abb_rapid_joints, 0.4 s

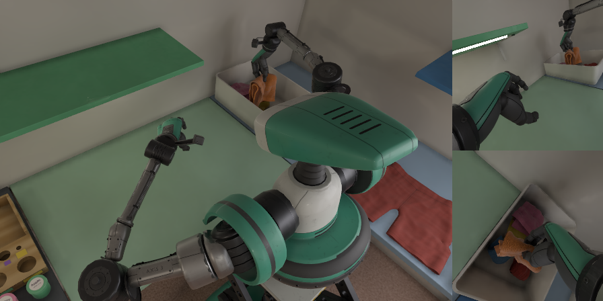R joints 113 39 -114 32 110 -83 -10, 612 -453 192, -47 1 -88, 88 1 -47, 5, tips 14 39 123, 22 59 125, 4 60 125, -13 55 122, -28 56 109. L joints 57 61 -43 131 66 -46 40, 472 55 246, 15 -52 -84, -81 42 -40, 38, tips 15 -10 124, 15 -83 125, 6 -43 75, -10 -40 66, -21 -39 60. Torso joints 214. Base. Camera -160 515 1015, 48 -50 -72, -65 -76 9
T_ROB_R: MoveAbsJ [113.2,39.5,-114.0,31.6,110.5,-83.0,-10.1], vmax, fine, tool0;
T_ROB_R: g_MoveTo 5.3;
T_ROB_R: Set_thumb [13.8,39.1,123.3];
T_ROB_R: Set_index [21.7,58.9,125.2];
T_ROB_R: Set_middle [4.1,59.9,125.1];
T_ROB_R: Set_ring [-13.0,54.8,122.1];
T_ROB_R: Set_little [-27.9,56.0,109.3];
T_ROB_L: MoveAbsJ [57.4,61.5,-42.5,131.3,65.9,-46.0,40.0], vmax, fine, tool0;
T_ROB_L: g_MoveTo 37.9;
T_ROB_L: Set_thumb [14.9,-10.5,124.4];
T_ROB_L: Set_index [15.1,-83.4,125.3];
T_ROB_L: Set_middle [6.4,-43.4,74.7];
T_ROB_L: Set_ring [-9.8,-39.9,66.2];
T_ROB_L: Set_little [-21.4,-38.7,59.8];
Set_torso [213.6];
Set_base [0.0,0.0,0.0];

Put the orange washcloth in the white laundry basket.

T_ROB_R: MoveAbsJ [110.7,37.8,-113.0,28.5,110.5,-80.5,-11.3], vmax, fine, tool0;
T_ROB_R: g_MoveTo 0.0;
T_ROB_R: Set_thumb [17.1,56.7,115.9];
T_ROB_R: Set_index [20.6,48.1,121.3];
T_ROB_R: Set_middle [4.3,53.8,122.8];
T_ROB_R: Set_ring [-12.8,55.2,121.6];
T_ROB_R: Set_little [-27.9,55.9,109.3];
T_ROB_L: g_MoveTo 38.2;
T_ROB_L: Set_thumb [14.8,-10.2,124.3];
T_ROB_L: Set_index [15.1,-83.6,125.3];
T_ROB_L: Set_middle [6.3,-43.2,74.4];
T_ROB_L: Set_ring [-9.8,-40.7,65.7];
T_ROB_L: Set_little [-20.9,-38.8,59.1];
Set_base [-0.2,0.0,0.0];
